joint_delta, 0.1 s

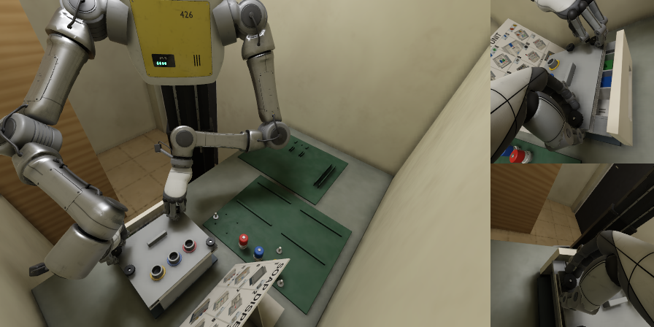R joints 48 30 -51 76 82 -115 -131, 569 -209 131, 0 0 -100, -100 -5 0, 33, tips 15 26 134, 25 75 136, 7 75 135, -11 44 71. L joints 26 18 -74 114 -5 -87 68, 446 -48 131, 0 0 -100, -96 28 0, 33, tips 15 -26 134, 26 -75 135, 7 -76 135, -11 -43 71. Torso joints 926. Base. Camera 923 49 752, -72 18 -67, 19 98 6

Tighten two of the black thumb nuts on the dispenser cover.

R504506488508506510507490t501504500i500494500m500495500r500500499 L500500500498500501500491t501496500i500505500m500505500r500500500
